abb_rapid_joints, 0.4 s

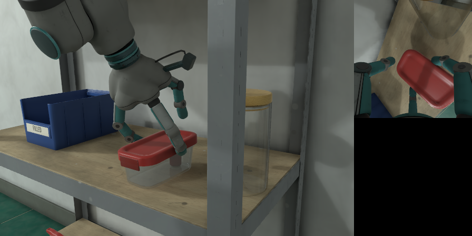R joints -23 19 83 44 -67 16 -92, 679 169 86, 52 -7 -85, -85 3 -53, 107, tips 0 -62 179, 56 32 179, -56 31 179. Camera 184 -218 265, 79 57 -23, 58 -81 -2
MoveAbsJ [-22.7,18.8,83.2,43.6,-67.3,16.4,-91.8], vmax, fine, tool0;
g_MoveTo 107.3;
Set_thumb [0.0,-62.3,178.7];
Set_index [55.7,31.7,179.0];
Set_middle [-55.6,31.5,178.8];

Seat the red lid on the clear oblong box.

MoveAbsJ [-21.6,18.1,85.2,42.5,-68.3,13.8,-90.4], vmax, fine, tool0;
g_MoveTo 92.5;
Set_thumb [0.0,-62.5,178.6];
Set_index [33.7,28.7,175.0];
Set_middle [-32.6,28.5,174.9];
